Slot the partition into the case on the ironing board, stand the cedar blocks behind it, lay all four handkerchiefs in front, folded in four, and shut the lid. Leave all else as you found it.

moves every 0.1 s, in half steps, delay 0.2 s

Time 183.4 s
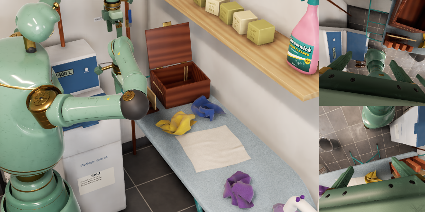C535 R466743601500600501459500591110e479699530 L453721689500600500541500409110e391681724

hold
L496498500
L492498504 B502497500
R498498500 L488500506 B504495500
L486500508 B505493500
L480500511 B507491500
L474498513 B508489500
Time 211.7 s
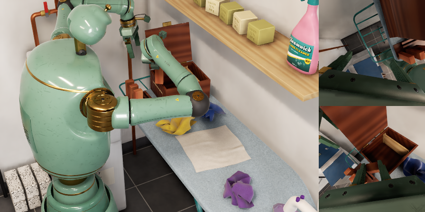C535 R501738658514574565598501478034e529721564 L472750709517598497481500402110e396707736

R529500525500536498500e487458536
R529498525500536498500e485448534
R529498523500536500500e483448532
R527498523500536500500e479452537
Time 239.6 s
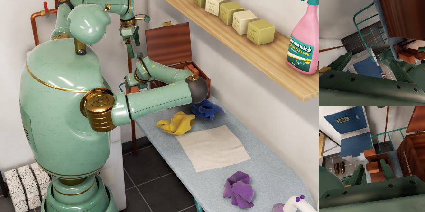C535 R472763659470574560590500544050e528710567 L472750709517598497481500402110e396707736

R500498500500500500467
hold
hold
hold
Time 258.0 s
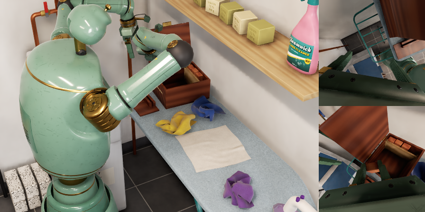C535 R499738673524574562593500464034e515680575 L472750709517598497481500402110e396707736

R536498501500536498500
R534500501500534500500
R536500501500534500500
R536498501500532498500e479490525
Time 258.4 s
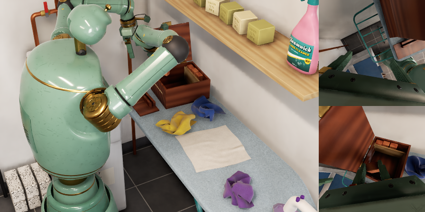C535 R507738674540574554581500441034e512678580 L472750709517598497481500402110e396707736

R532498501500530498500e479490523
R530498499500530500500
R536500497500526500500
R544498495500522498500
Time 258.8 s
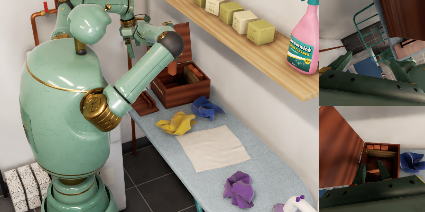C535 R515738674551574543564500423034e508677585 L472750709517598497481500402110e396707736

R550500493500516498500
R552500491500512500500
R554500489500510500500
R552500491500508500500
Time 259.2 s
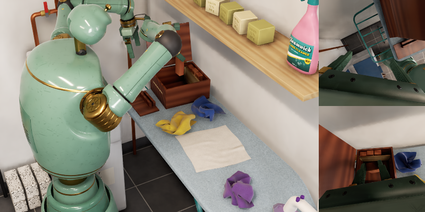C535 R524738674558574534551500414034e507677587 L472750709517598497481500402110e396707736

R548500491500508500500
R546500491500508500500
R544500493500508500500
R544500493500508498500
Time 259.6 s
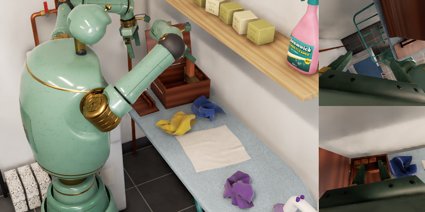C535 R535739672559575530545500411034e509680586 L472750709517598497481500402110e396707736

R542500493500508498500
R538500493500508500500
R522498495
hold
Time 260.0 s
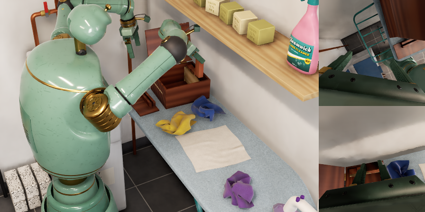C535 R545739670561575526539500408034e511682586 L472750709517598497481500402110e396707736

R500498498502500498500
hold
hold
hold
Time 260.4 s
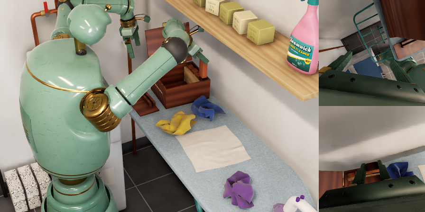C535 R548739670562575525537500407034e512683585 L472750709517598497481500402110e396707736

R498502500
R498506500
R500510500
R500510500
